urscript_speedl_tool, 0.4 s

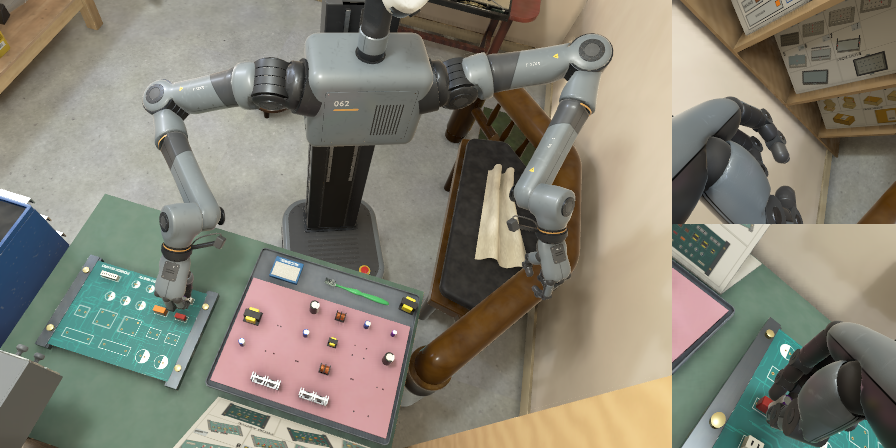R -275 1060 377, 1 100 0, -27 0 -96, 2, tips 17 38 123, 24 57 124, 6 56 124, -13 42 57. L 562 981 415, 0 100 -1, -36 1 93, 11, tips 17 -28 107, 26 -65 109, 6 -44 75, -13 -40 66. Base. Camera 1164, 7 87 49, 100 -8 0

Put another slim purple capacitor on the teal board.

speedl(in_tool([-0.231, -0.035, 0.026, 0.00, 0.00, 0.00]), a=5) # right
rq_move(255) # right
set_thumb([0.000, 0.000, 0.000]) # right
set_index([0.000, 0.000, 0.000]) # right
set_middle([0.000, 0.000, 0.000]) # right
set_ring([0.000, 0.000, 0.000]) # right
speedl(in_tool([0.000, 0.000, 0.000, 0.00, 0.00, 0.00]), a=5) # left
rq_move(226) # left
set_thumb([0.000, 0.000, 0.000]) # left
set_index([0.000, 0.000, 0.000]) # left
set_middle([0.000, 0.000, 0.000]) # left
set_ring([0.000, 0.000, 0.000]) # left
set_base([0.000, 0.000, 0.000])
